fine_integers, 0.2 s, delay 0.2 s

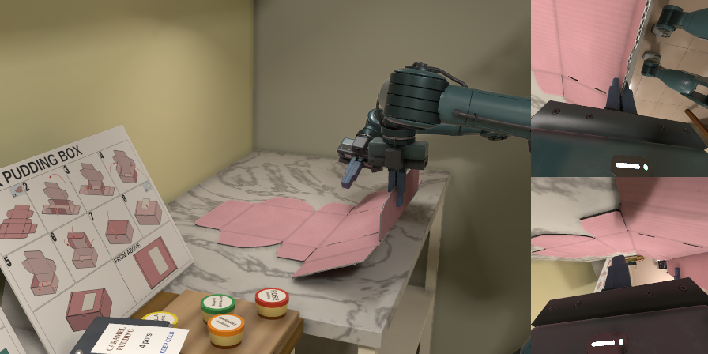R 557 -167 70, 15 83 -54, -99 13 -7, 0. L 402 45 113, -3 -1 -100, -100 4 3, 2. Base. Camera 189 1359 549, 34 -90 -29, -93 -36 1
55689,-16659,7021,-15082,16584,7373,0,40216,4505,11269,21645,-22427,-258,236,0,0,0

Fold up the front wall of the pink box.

55314,-18665,7511,-13452,16836,8091,48,38353,4668,5374,21512,-22533,-620,0,1,9,4
